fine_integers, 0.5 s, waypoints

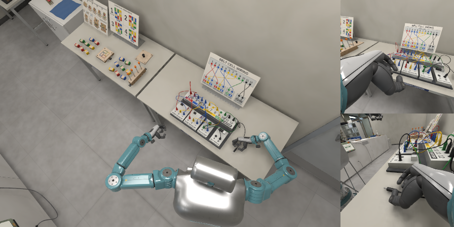R 383 -196 837, -63 39 -67, 54 84 -1, 9, tips 18 30 106, 18 64 107, 6 43 75. L 376 323 1061, 7 -70 -71, -100 -9 0, 9, tips 18 -30 106, 18 -64 108, 6 -43 74. Base. Camera -11 54 2387, 37 18 -91, 16 -98 -13
38324,-19583,83671,-6573,-22279,-2772,910,1779,2978,10600,1775,6447,10740,628,4330,7455,37595,32291,106121,18507,-16878,7685,894,1769,-2997,10611,1769,-6434,10775,636,-4348,7449,0,0,0

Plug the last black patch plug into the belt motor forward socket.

36674,-18570,81456,-6728,-22244,-2912,914,1780,2903,10627,1766,6476,10748,625,4336,7472,37650,32308,106094,18515,-16879,7676,869,1774,-3017,10630,1764,-6430,10776,634,-4358,7471,-1,-4,0
